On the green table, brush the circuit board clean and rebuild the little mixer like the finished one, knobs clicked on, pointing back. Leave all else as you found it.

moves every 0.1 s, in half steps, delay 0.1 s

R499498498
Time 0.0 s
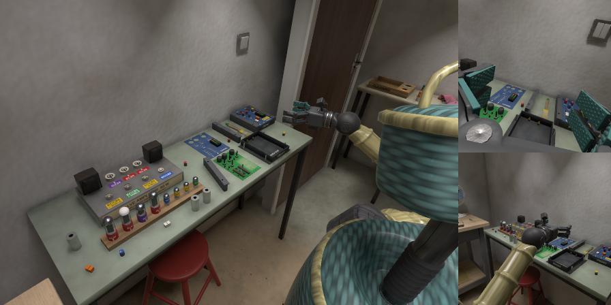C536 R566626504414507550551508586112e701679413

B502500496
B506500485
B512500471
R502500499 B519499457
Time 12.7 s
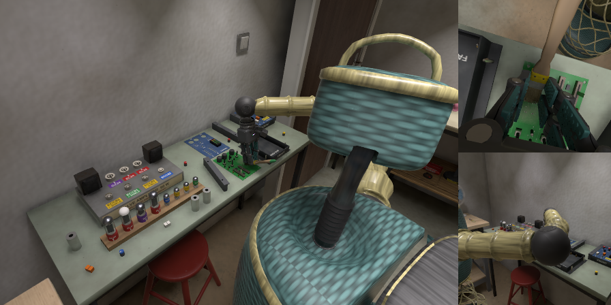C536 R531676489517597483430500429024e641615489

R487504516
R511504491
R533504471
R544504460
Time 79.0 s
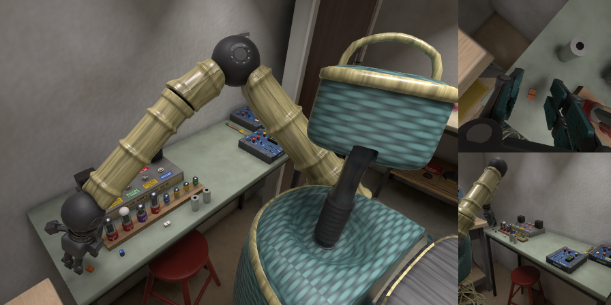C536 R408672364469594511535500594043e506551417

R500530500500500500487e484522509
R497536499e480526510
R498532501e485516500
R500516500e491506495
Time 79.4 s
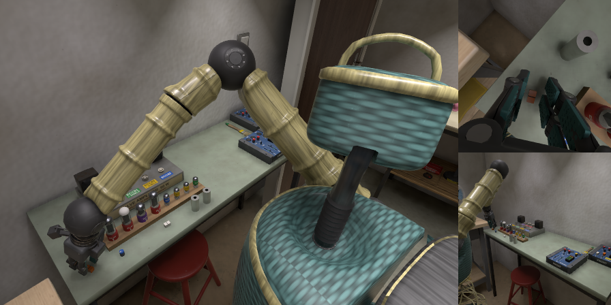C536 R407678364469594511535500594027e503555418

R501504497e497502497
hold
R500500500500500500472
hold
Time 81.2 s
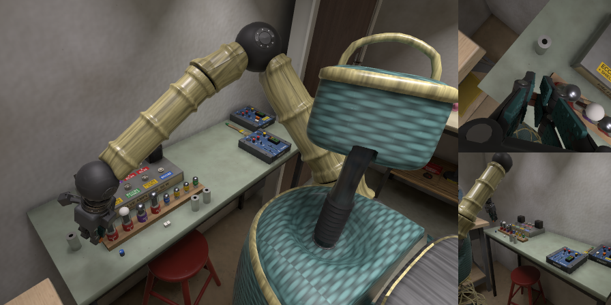C536 R417655374468594512537501593011e520546428

R570480573501508497500
R573492576501506497500
R576500577501506497500
R576504577499506498500e581490542
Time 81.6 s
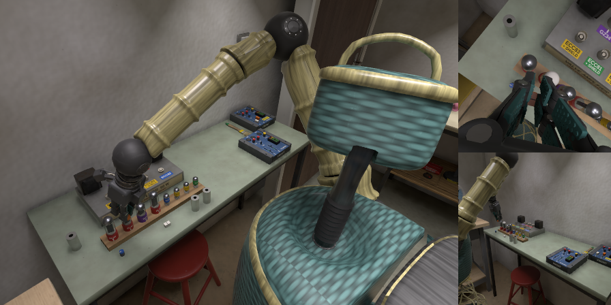C536 R433651390469594514541500591011e538541439

R576504577500506500500e583492539
R574506578502508499500
R574506578501508497500
R573506576501506497500
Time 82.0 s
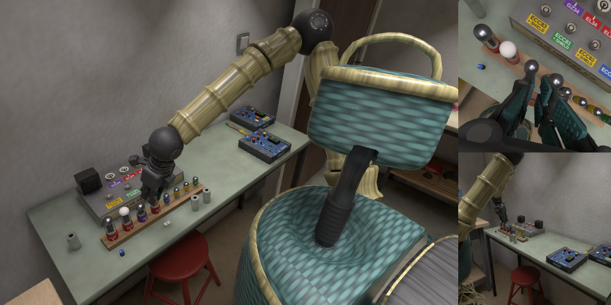C536 R449652407470594515546501589011e556540448

R575506575502506499500
R575506575500506500500
R573506576499506498500
R574506578501508497500
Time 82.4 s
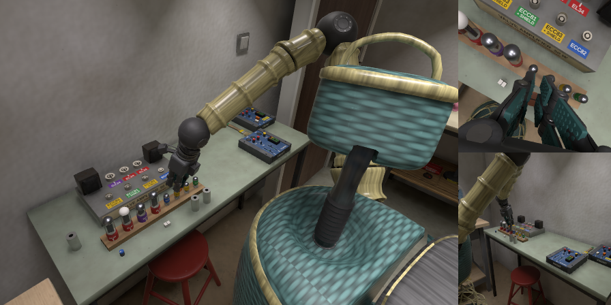C536 R466654423470594516550501587011e576542457

R575504575502508499500
R574504573502506499500
R573506576501506497500
R574506578501506497500
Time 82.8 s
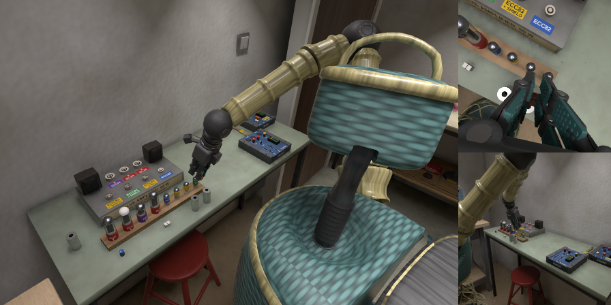C536 R482655439471594518554500584011e598547464

R576504577502506499500
R573504576502508499500
R573504576502508499500
R574506578501506497500
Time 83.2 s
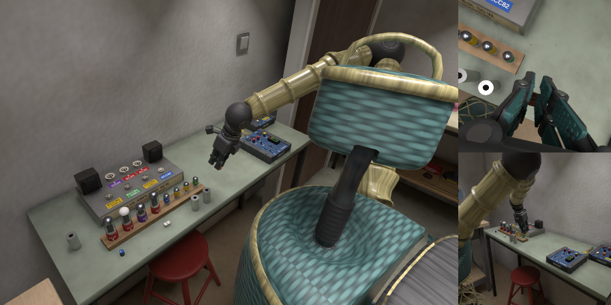C536 R498656456472594519558500582011e621556468

R574504578499506498500e599560504
R574504578502508499500e596564501
R574504578502508499500
R573504576502506499500
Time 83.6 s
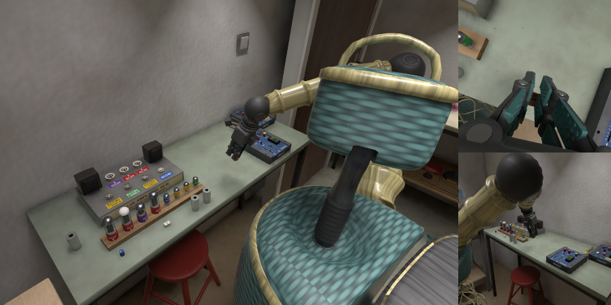C536 R515658473473594520561501579011e643569468

R573504576501506497500
R574504578501508497500
R575504579502508499500
R574504578502506499500e570588490
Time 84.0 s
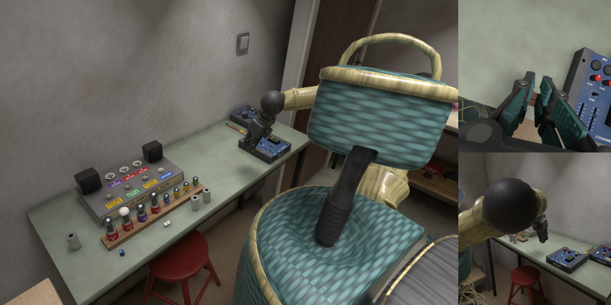C536 R531659489474594521565501576011e662583466

R574502578501508497500e565600494
R574504578501508497500e554590490
R571508576502506499500e549590488
R565512568502506499500e538578488
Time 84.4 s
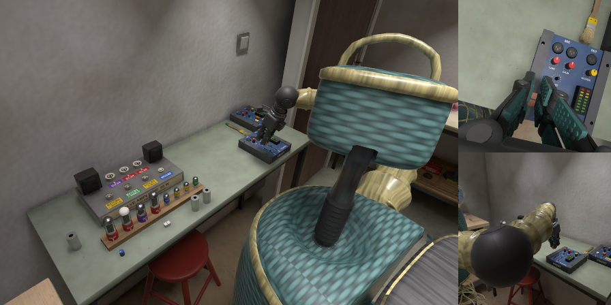C536 R547660505475594522568501573011e676604464

R546524548e525554492
R524530527
R506520510
R501506502502502499500
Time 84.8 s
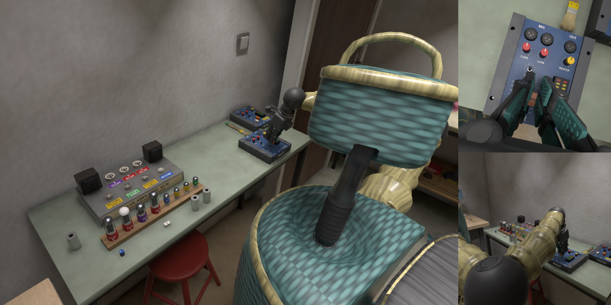C536 R556666514476594523570501572011e683617462

hold
hold
R498508501
R497516499
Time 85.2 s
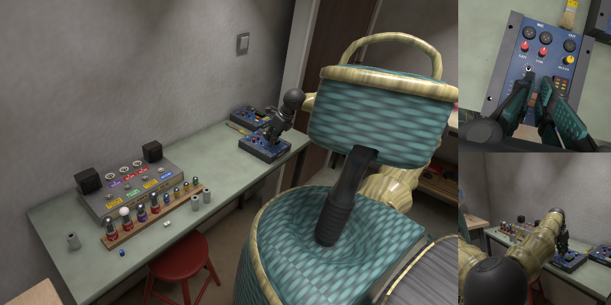C536 R556666514476594523570500571011e683617462

R499518498500498500500
R499516498
R499514498
R498514501
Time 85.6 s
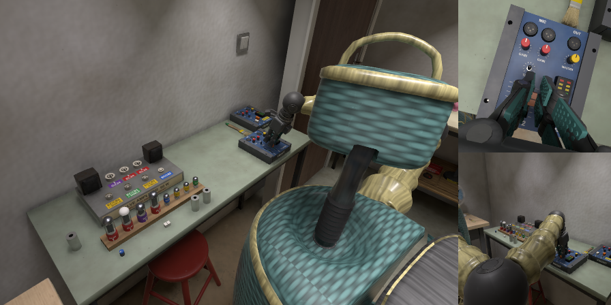C536 R556670514476594523570500572011e683618462

R498516501
R500522500
hold
hold
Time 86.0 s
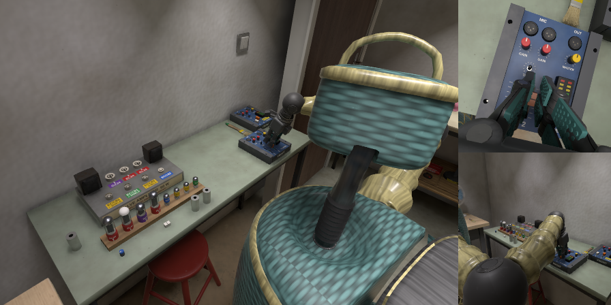C536 R555670514476594524570500572011e683618462

R500510500
R500502500500500500510
R500500500
R499498498500500500500
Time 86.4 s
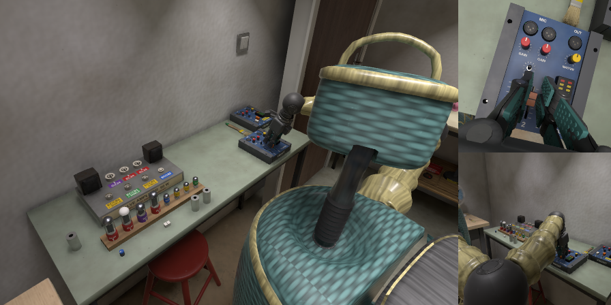C536 R556671514476594523570500572021e683619462

hold
R497492499
R497472499
R493450494500498500500
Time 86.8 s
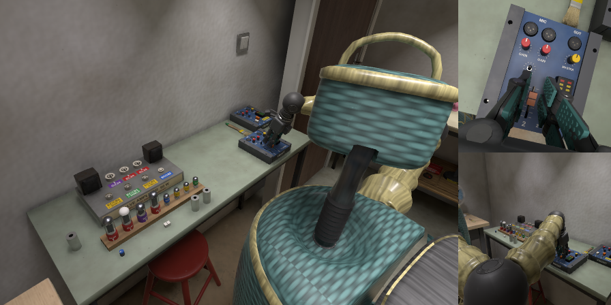C536 R555669514476594523570500572021e683619462

R475444471499490498500
R454452448496482495504
R439474432495476493500
R431492423495472493504
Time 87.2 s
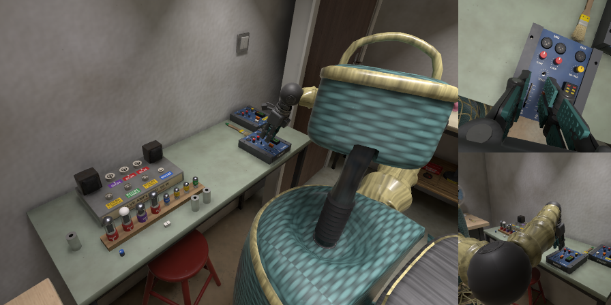C536 R549659507476595519563500578025e680611463

R428502422496470495500
R427504420497468497500
R427504420497470497503
R427504420497470497505
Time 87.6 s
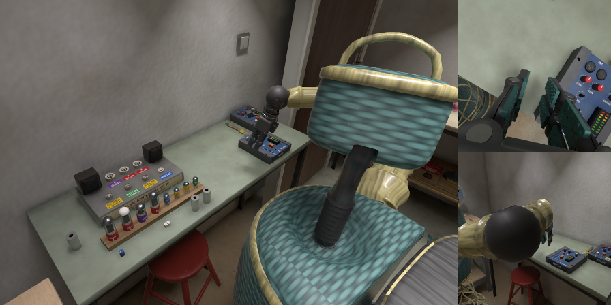C536 R534659490476596512544500590030e668596468

R427504420498470496500e428452526
R430504421499470498500e428458524
R429504419497470499500
R427504420497468499505
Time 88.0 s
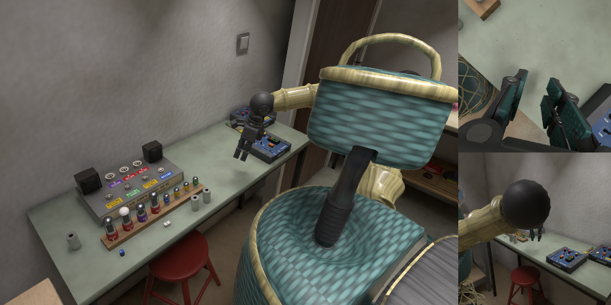C536 R519660473477597506523499597032e652584473

R427504420497468499500
R428504422498470501500
R430504421499470503500
R427504420499470503504
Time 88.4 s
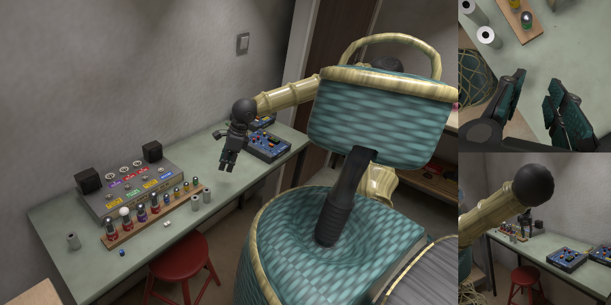C536 R503661456478598500501500600037e633574477

R427504420499470503500
R428504422499470503500
R428504422497470503500
R428502422498470505500
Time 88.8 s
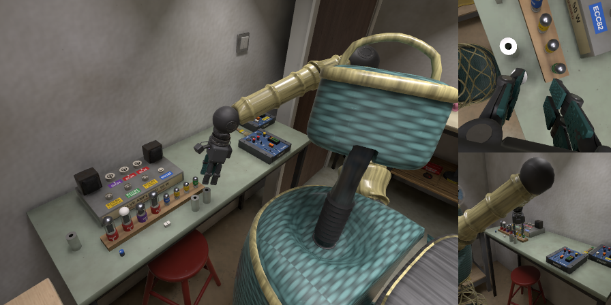C536 R488662439478597495478500598041e611567479

R428504422498470505500
R428502422498470505500
R428504422496470506500
R430504421496470506500
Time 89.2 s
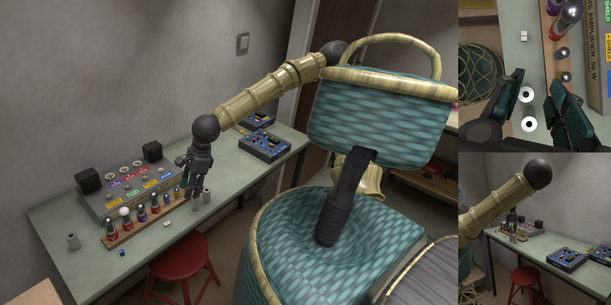C536 R473663422477597489457500590041e590565479

R431504423496472506500
R436502429496474506500
R446500443496478506500
R461502458496484506500
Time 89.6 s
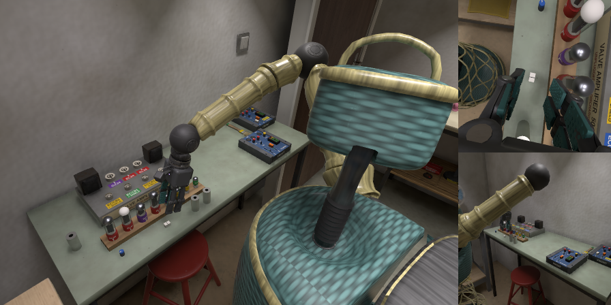C536 R459663406477596482440501580041e569567478

R480500478
R495500493499496503500
R500498500
hold
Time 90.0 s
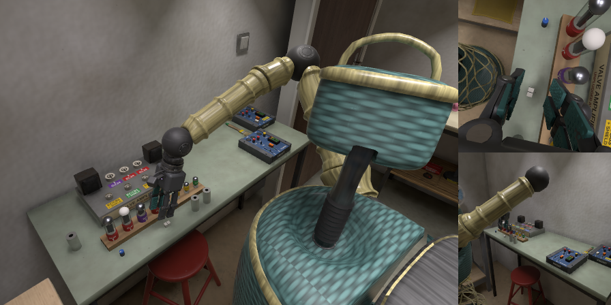C536 R455664402476595479435500576041e563569477

R498504501500500500495
R500520500500502500500
R500540500500502500489
R500554500500502500500
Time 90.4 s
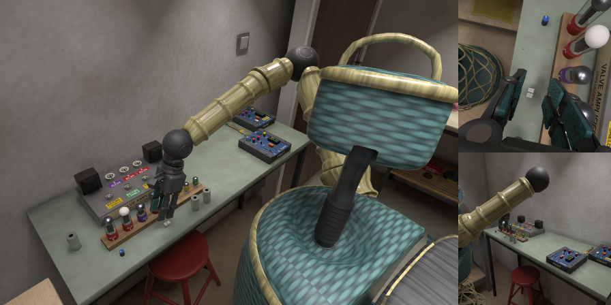C536 R455666402476595479436500577033e562570478

R499560503500502500500
R501550502500502500500
R500536500
R499518498
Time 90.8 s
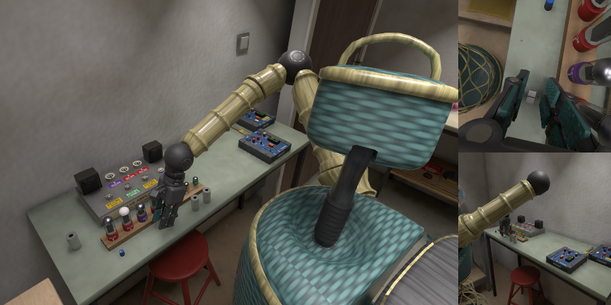C536 R455678402476595479437501577028e558573479

hold
hold
R500500500500500500471
R500500500
hold
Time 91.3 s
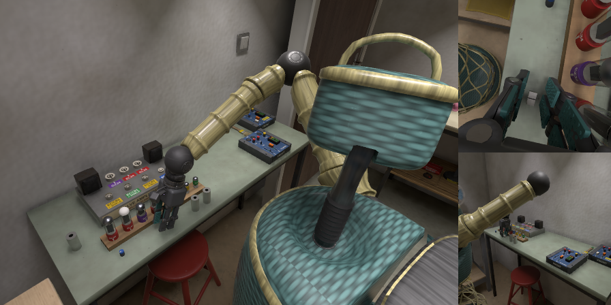C536 R455679402476595480437500577028e557574479

hold
hold
hold
R501474502
R504448505500502500500
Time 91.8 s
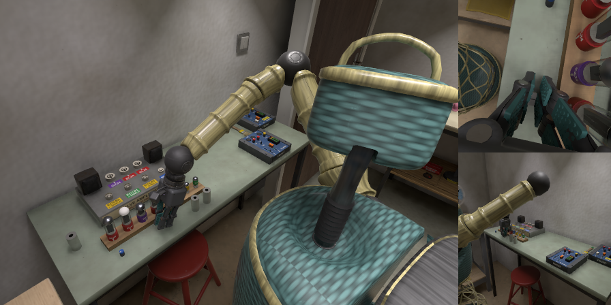C536 R455679402476595479437501577011e557574479

R518430516500508500500
R533426532500514500500
R550438553500522500500
R562458565500526500500
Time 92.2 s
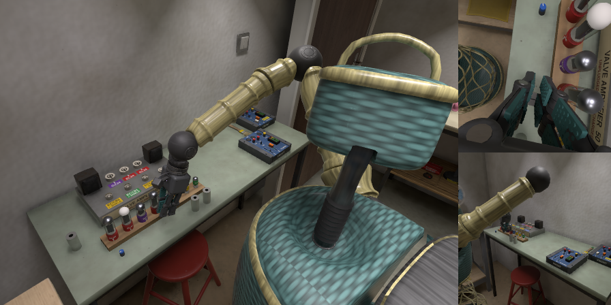C536 R459666406474595481441500581011e568569479

R567478572500528500500
R570492575499530498500
R570498575501532497500
R570500573501530497500
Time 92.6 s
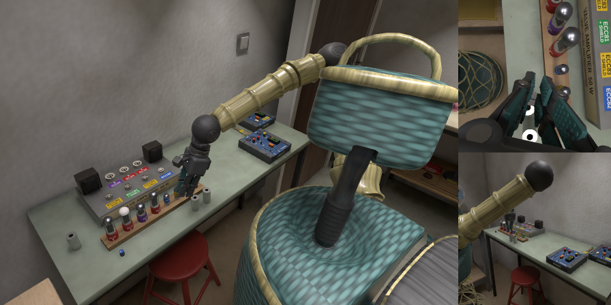C536 R473660421470595486460501591011e592567480

R570500573502530499500
R570500575502530499500
R571500576501530497500
R573502576501532497500
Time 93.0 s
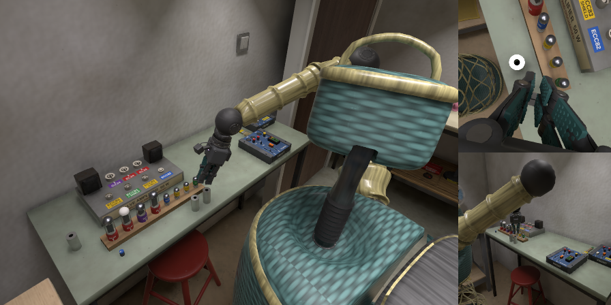C536 R489660438468595493481501598011e615570479

R571500576502532499500
R571500576502532499500
R570500575501530497500
R570500575501530497500
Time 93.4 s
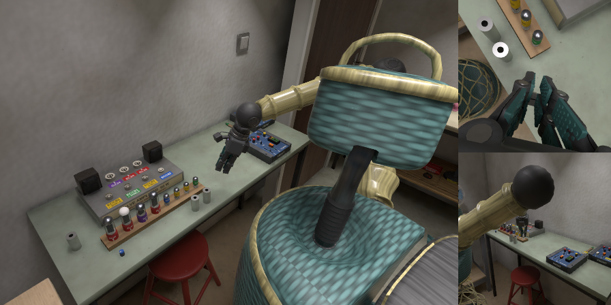C536 R504660454467595501505501600011e637576476

R571500576501532497500
R573502576501532497500
R571502576502532499500e574556480
R571500576502532499500e571558479
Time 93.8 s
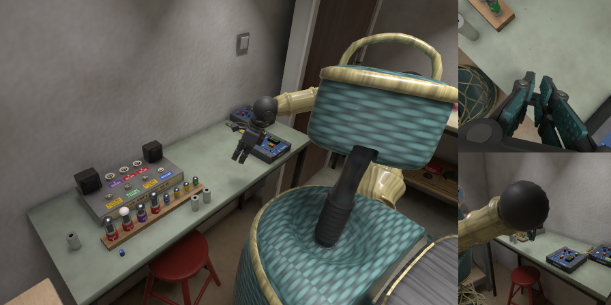C536 R520660470469595508527501596011e656586471

R571500576501532497500e567556478
R571500576501530497500
R571500576503530497500
R571500576501532497500
